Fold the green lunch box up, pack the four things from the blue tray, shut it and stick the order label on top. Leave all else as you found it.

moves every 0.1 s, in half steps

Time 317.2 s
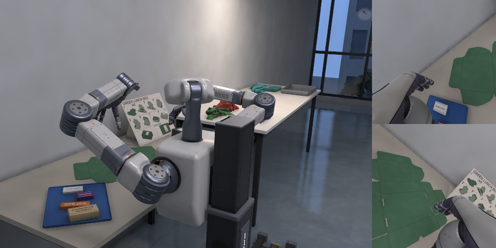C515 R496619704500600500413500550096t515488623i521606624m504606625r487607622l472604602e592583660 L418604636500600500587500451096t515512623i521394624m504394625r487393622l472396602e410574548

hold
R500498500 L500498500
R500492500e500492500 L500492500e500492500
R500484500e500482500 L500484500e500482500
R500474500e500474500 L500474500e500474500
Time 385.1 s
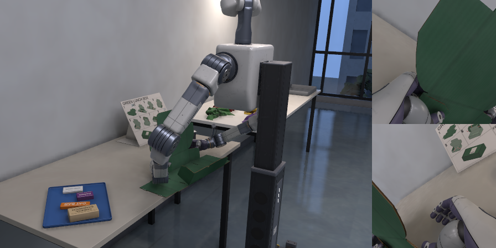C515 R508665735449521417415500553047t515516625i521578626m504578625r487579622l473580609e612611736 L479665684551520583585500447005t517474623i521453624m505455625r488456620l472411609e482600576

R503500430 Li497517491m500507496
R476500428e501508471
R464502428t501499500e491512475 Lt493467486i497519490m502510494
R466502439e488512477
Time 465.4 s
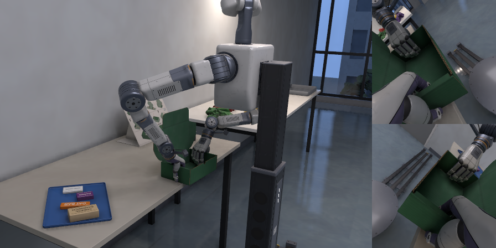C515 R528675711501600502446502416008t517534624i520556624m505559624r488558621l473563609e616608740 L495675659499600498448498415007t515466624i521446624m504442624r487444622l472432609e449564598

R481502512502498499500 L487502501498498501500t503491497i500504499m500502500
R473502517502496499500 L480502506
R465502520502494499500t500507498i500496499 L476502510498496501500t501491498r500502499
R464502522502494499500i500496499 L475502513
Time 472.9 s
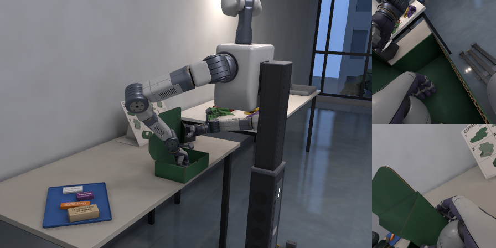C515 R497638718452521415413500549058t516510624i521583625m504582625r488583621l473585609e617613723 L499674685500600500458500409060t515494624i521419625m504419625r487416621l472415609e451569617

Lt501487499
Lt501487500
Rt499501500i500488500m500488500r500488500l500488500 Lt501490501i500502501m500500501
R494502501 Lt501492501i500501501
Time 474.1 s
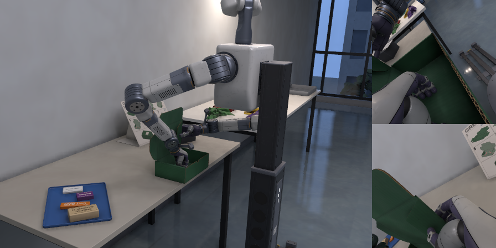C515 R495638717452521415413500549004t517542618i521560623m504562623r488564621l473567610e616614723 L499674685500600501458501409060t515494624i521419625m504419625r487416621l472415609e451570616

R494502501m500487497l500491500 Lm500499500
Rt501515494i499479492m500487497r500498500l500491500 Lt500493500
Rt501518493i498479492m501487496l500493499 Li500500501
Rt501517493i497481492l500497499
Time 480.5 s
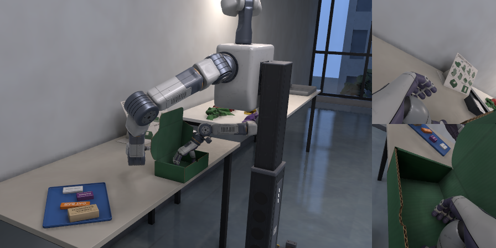C515 R504674695499600500405499468060t514508624i520583625m504583625r487584622l473585609e607618711 L453638667547521586587500451056t515489624i521417625m504417625r487416621l473415609e463568565

Rt501504500 L575500472t500501500e520496468
Ri501499501 L574500489
R508524502t501509501i500497501m500499501 L562500520
Rt501512500i500495500m500498500 L550502546t500506500
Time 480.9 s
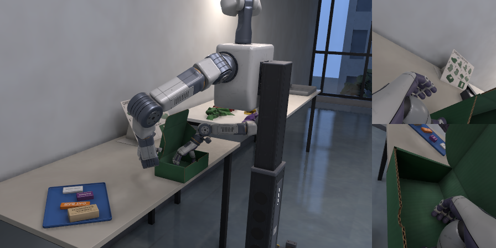C515 R504675695499600500405499468061t515507624i521583625m504583625r487584622l473585609e607618711 L466638663547521586588500452052t515485624i521417625m504417625r487416621l473415609e466568560

L539500566t500507500
Rt501511500 L531500573t500507500
Rt501510500i500497500 L524500565
Rt501508500i500498500m500501500 L516500549
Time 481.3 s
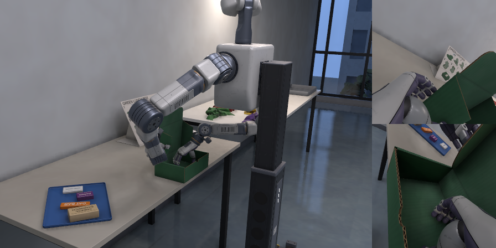C515 R504675695499600500405499468059t515508624i521582625m504581625r487584622l473585609e607618711 L474638675548521585587500451059t514492624i521417625m504417625r487416621l473415609e466575565

Rt500506500i500499500 L507502526t501501500
Lt501500501
Rt500505501 Lt502499501
Lt502498501
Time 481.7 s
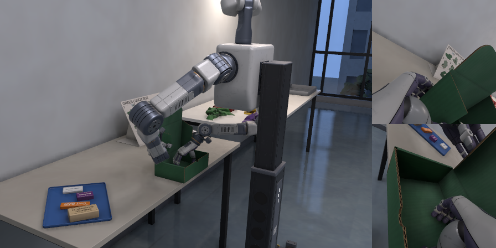C515 R504675695499600500405499468059t515507624i521582625m504582625r487584622l473585609e607618711 L475638679548521585587500451061t514493624i521417625m504417625r487416621l473415609e466577567

Rt501504501i500500501m500501501 Lt501497500
Rt501505500
Rt501506500 Lt500502500i500506500m500505501r500506500l500505500
L498500504i500512500m500511501r500512500l500511500
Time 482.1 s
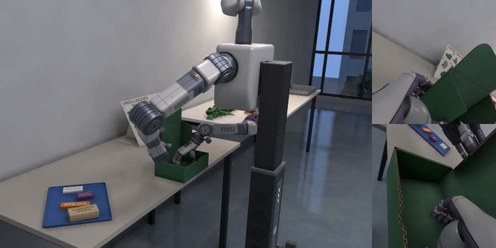C515 R504675695499600500405499468059t515507624i521582626m504582625r487584622l473585609e607618711 L475638679548521585587500451057t515491625i521419625m504419625r487418622l473416610e466577567

L497502507i500512500m500512500r500512500l500510500
Rt500505501 L495502508i500512500m500513500r500512500l500510500
L496502509i501500500m500507500r500509500l500507500
Rt500504501i500501500 Lt501483499i500503499m500500499r500501500
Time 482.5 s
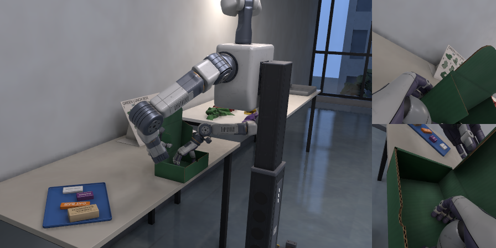C515 R504675695499600500405499468059t515507624i521581626m504582625r487584622l473585609e607618711 L475638680547521585587500451049t515495625i521432626m504431626r487431622l472429610e466577567

L498500508t502465495i499511496m500501498r501503499
Rt501505501i500500499 L498500508t503457490i499518494m500506497r501504499
Rt501507500 L498502508t502472492i500516494m500507497r501508498l500501499
Rt501508500i500499500m500499500 L497502507t502481493i499524492m500515497r500504499l500503499
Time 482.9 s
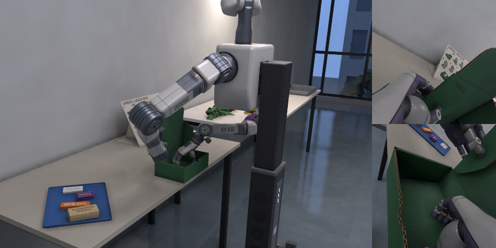C515 R504675695499600500405499468059t515508624i521581625m504582625r487584622l473585609e607618711 L475638681548521585587500451006t516460619i521441622m504437623r488436621l472432609e466578568

Ri500499500 L497500507t501489496m500513498r500503499e494498506
Rm500499500 Lt501487495i501522492r500502500
Rt500507500 Lt503481493i503522492m501510498l500501500
Rt500506500i501500500 L502504503t503480492m501510498r500501500
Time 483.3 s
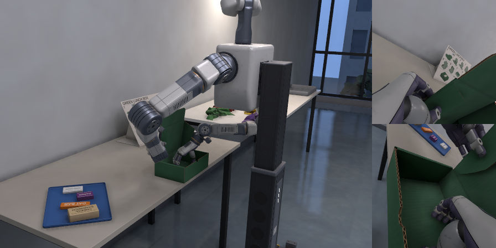C515 R504675695499600500405499468059t515507624i521581625m504582625r487584622l473585609e607618711 L474638682547521586588500452003t515463621i519447623m504444624r488439620l472434609e465577569

Rt500505500 Lt502483494i501515495r500501500
Ri500501500m500501500 Lt501488496i500511496m500507498
Lt500494499i499507498m500505498r500499501
Rt500505501 Lt499499500i499504499m500503498
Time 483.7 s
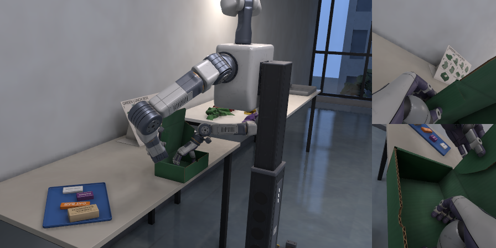C515 R504675695499600500405499468059t515507624i521581625m504582625r487584622l473585609e607618711 L474638681547521586588500452004t515465622i521448624m504445625r488440621l472435609e465577569

Ri500501501 Lt499502501i500502499m500502499
Rt501504501 Lt499503501i500501500l500499501
Lt500504501i500499500m500501500
Rt501505500 Lt501503500
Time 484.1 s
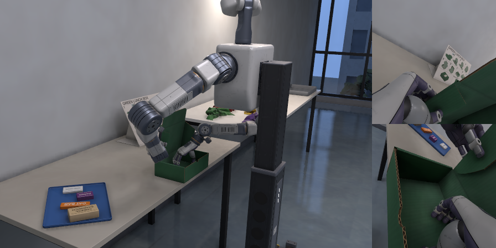C515 R504675695499600500405499468059t515507624i521580625m504583625r487584622l473585609e607618711 L474638682547521586587500452008t514470624i521448625m504446625r488439621l472434609e465577569

Rt501506501 Lt501503500m501500500l500501500
hold
Li500502499m500501500
Rt501506500i501500500m500499500 L501502502t501499500i500502500m500501500
